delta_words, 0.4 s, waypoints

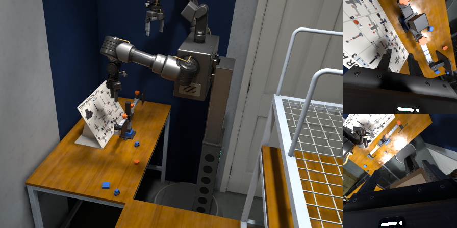R -60 531 1857, 0 100 0, 62 0 79, 110. L -285 931 1750, 0 100 0, 55 0 -83, 42. Base. Camera 2013, 4 50 86, 100 -7 0

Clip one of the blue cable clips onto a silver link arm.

R left 2 down 1 away 4 tipaway 0 L left 1 down 1 away 3 tipaway 0 B459498563
